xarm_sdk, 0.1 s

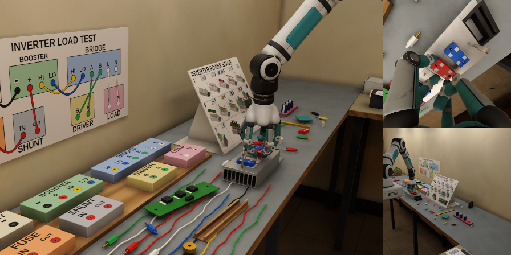R 466 404 70, -3 -6 -100, -99 15 2, 42, tips 0 -45 147, -20 7 93, 12 16 149, -13 18 147, -24 -7 147. Base. Camera 99 1610 523, 43 -85 -30, -89 -46 5
arm.set_servo_cartesian([465.8, 404.3, 69.5, 178.9, -3.5, -98.8])
arm.set_gripper_position(228)
arm.move_thumb(0.0, -45.4, 147.1)
arm.move_index(-20.2, 6.5, 93.4)
arm.move_middle(11.7, 16.2, 149.3)
arm.move_ring(-13.2, 17.9, 147.5)
arm.move_little(-23.8, -7.4, 146.5)
base.move(0.0, 0.0, 0.0)

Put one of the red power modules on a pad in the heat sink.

arm.set_servo_cartesian([465.9, 404.1, 65.8, 178.9, -3.5, -98.8])
arm.set_gripper_position(149)
arm.move_thumb(0.0, -41.3, 146.1)
arm.move_index(-20.2, 6.6, 93.1)
arm.move_middle(10.8, 13.9, 147.6)
arm.move_ring(-12.1, 15.5, 146.5)
arm.move_little(-23.4, -7.5, 146.2)
base.move(0.0, 0.2, 0.0)
